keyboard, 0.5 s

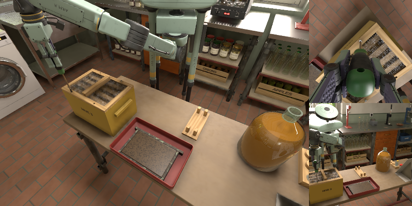R -400 319 569, 0 100 0, -24 0 97, 31. Base. Camera 686, -1 71 71, 100 1 0

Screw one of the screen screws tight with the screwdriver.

> d1 r2 s1 q53 x16
